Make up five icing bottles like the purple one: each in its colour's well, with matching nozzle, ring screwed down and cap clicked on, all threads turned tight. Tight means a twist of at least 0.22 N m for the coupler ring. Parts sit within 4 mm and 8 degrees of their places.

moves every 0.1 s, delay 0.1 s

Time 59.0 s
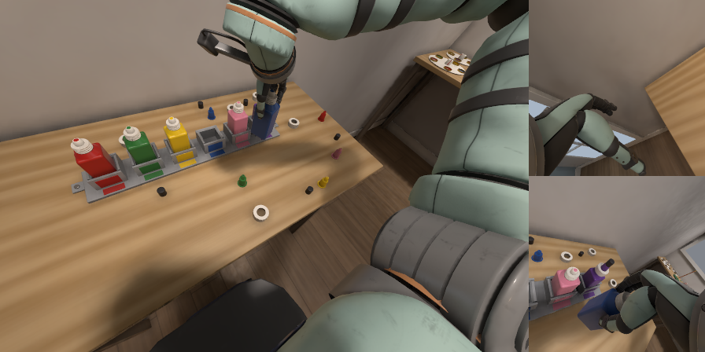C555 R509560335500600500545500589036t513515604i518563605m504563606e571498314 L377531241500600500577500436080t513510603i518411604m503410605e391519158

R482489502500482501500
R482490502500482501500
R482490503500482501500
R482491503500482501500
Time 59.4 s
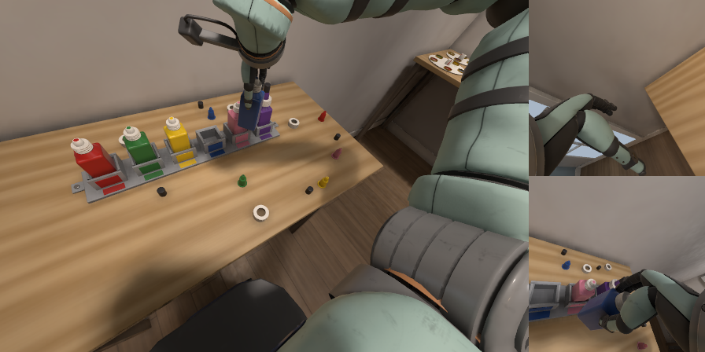C555 R500555337500600500515500599036t513515604i518563605m504563606e570498315 L377531241500600500577500436080t513510603i518411604m503410605e391519158

R482492502501482500500
R482494502501482500500
R482496503500482501500
R482498503500482501500
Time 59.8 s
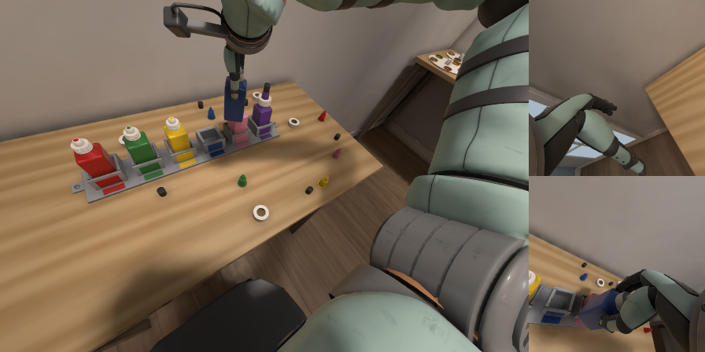C555 R491553338501600500487500599036t513515604i518563605m504563606e569499316 L377531241500600500577500436080t513510603i518411604m503410605e391519158

R482501503500482501500
R482507503500482501500
R482513502500482501500
R485523502500485500500
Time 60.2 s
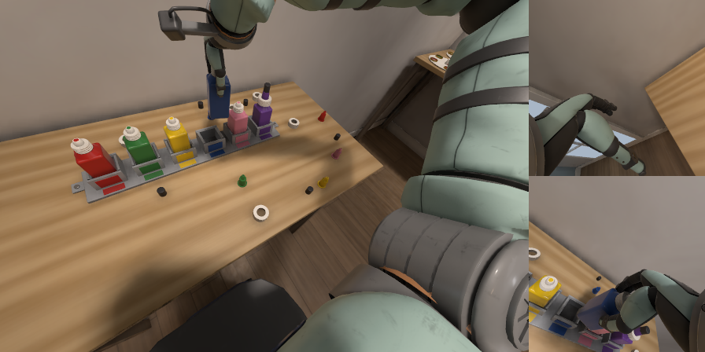C555 R482555340500600500460500592036t513515604i518563605m504563606e566502319 L377531241500600500577500436080t513510603i518411604m503410605e391519158

R489531502500488500500
R494529501500493501500
R499522500500497501500
R501511499
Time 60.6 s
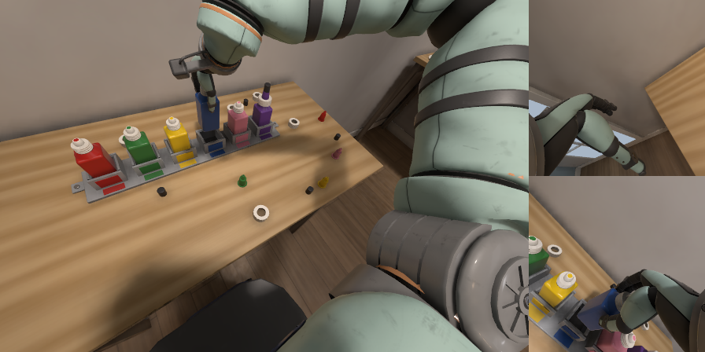C555 R478567340500600500447500585036t513515604i518563605m504563606e564507322 L377531240500600500577500436080t513510603i518411604m503410605e391519158

Rt500521495m500490497
hold
R501498499
R501499499
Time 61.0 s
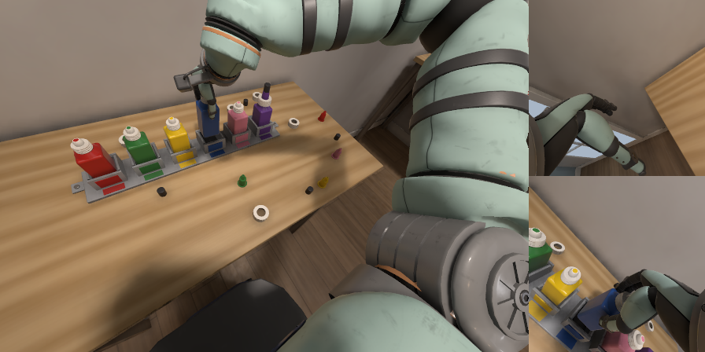C555 R478570340500600500446500584036t513515604i518563605m504563606e564508323 L377531240500600500577500436080t513510603i518411604m503410605e391519158

R502505500500499500500e498501501
R502512501500497500500e499503502
R502516500
R501518499
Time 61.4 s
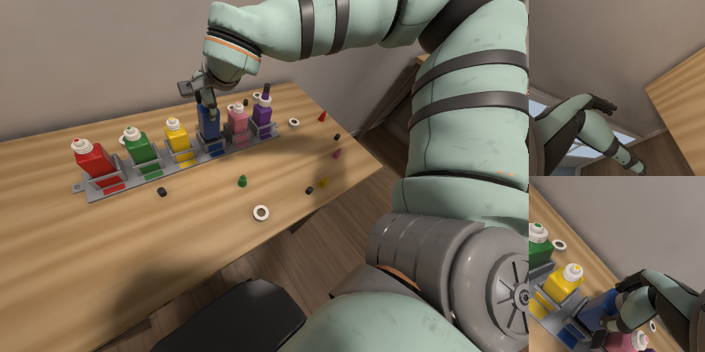C555 R478574341500600500444500583036t512515604i518563605m504563606e563509324 L377531240500600500577500436080t513510603i518411604m503410605e391519158

R501516499
R502513499
R502507499
hold
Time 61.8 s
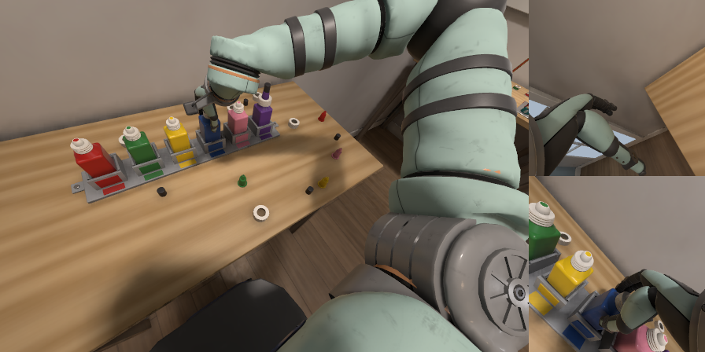C555 R478581340500600500444500583036t512515604i518563605m504563606e562512325 L377531240500600500577500436080t513510603i518411604m503410605e391519158

hold
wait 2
R501499500t500511498i500494499m500495498
Rt500499500i500499500m500499500
Ri500501500m500501500
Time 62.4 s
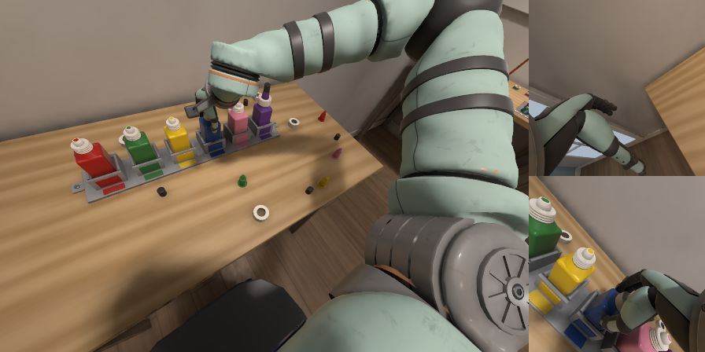C555 R478582341500600500444500583036t512514604i518563605m504563605e562512325 L377531240500600500577500436080t513510603i518411604m503410605e391519158

Rt500499500i500502500m500502500
Rt500499500i500502500m500502500
Rt500498500i500503500m500503500
Rt500493500i500507500m500507500
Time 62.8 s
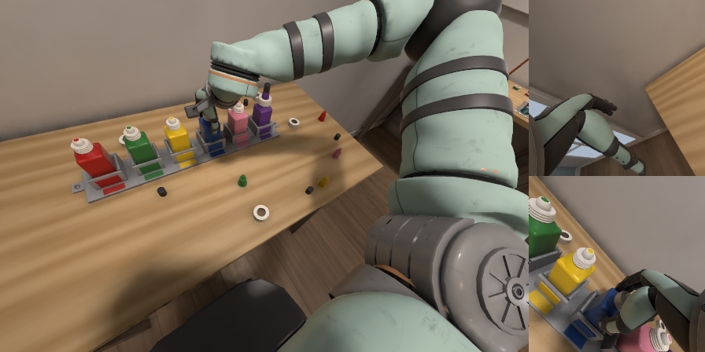C555 R478582341500600500444500583041t513512604i518566605m503566606e562512325 L377531240500600500577500436080t513510603i518411604m503410605e391519158

Rt500495500i500506500
Ri500503500m500504500
hold
hold
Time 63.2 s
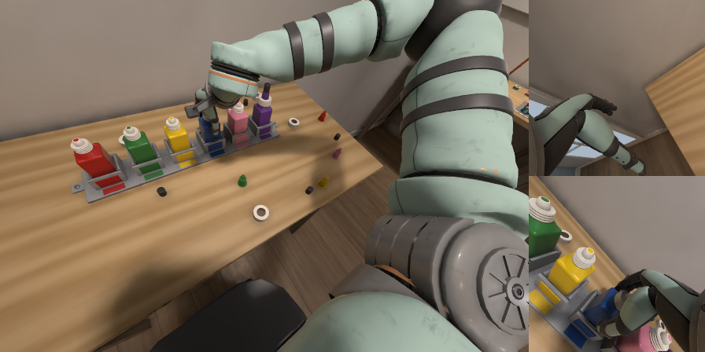C555 R478582341500600500444500583052t513507604i518571605m503572606e562512325 L377531240500600500577500436080t513510603i518411604m503410605e391519158

hold
R502485500
R503471501
R509460503499501500500
R516453507499502500500t500504500i500497500m500497500
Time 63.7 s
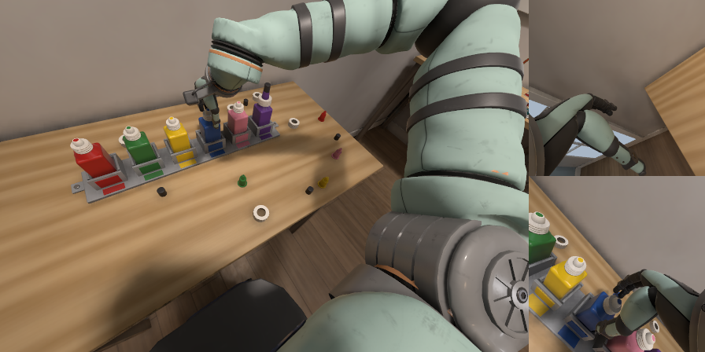C555 R479574341500600500444500583052t513507604i518571605m503572606e564510324 L377531240500600500577500436080t513510603i518411604m503410605e391519158

R527456513500504500500t500509500i500495500m500491500
R536465517500505500500t500506500i500495500m500495500
R543477521500506500500t500505500i500495500m500494499
R548489524500507500500t500504500i500495500m500496499
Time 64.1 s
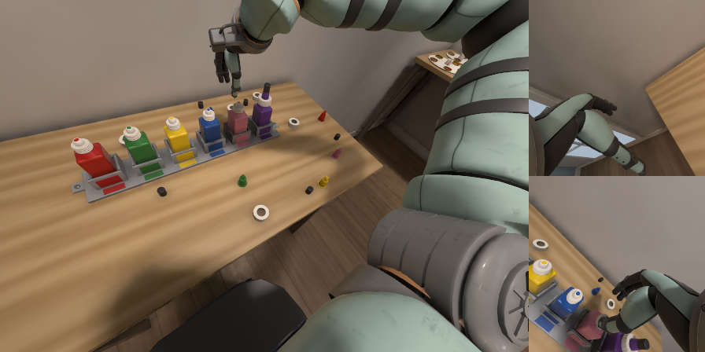C555 R494556349499600499450500587040t513513605i518566605m503565605e580507317 L377531241500600500577500436080t513510603i518411604m503410605e391519158

R550498525500508499500i500495500m500496500
R550503524500508499500t500501500i500499500m500499500
R549506523501507499500t500508499i500495500m500497500
R549506524501507499500t500502500i500499500m500499500
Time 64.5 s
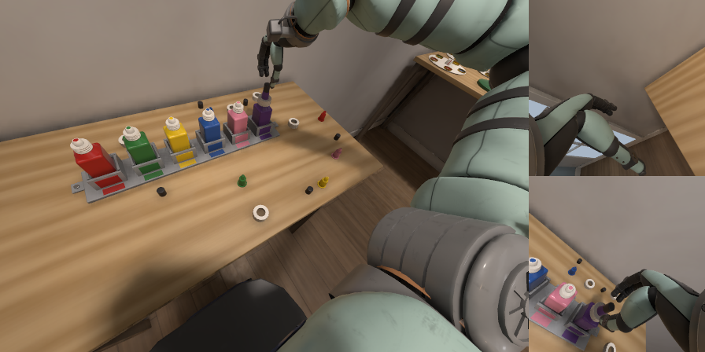C555 R513557358499600499459501591033t513516605i518562605m504562605e592513312 L377531241500600500577500436080t513510603i518411604m503410605e391519158

R549505524500507500500t501508498i500494499m500497499
R549506524500508500500t500498500i500501500m500501500
R550506524500508499500
R549506523500507499500
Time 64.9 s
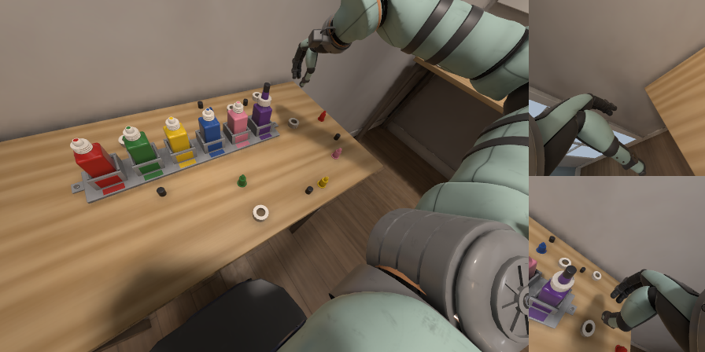C555 R538560371499600499471501596028t513520604i518560605m504561605e605521304 L377531241500600500577500436080t513510603i518411604m503410605e390519158

R548509523501507500500
R547513523501507500500
R544520521500507499500
R539528519500506499500
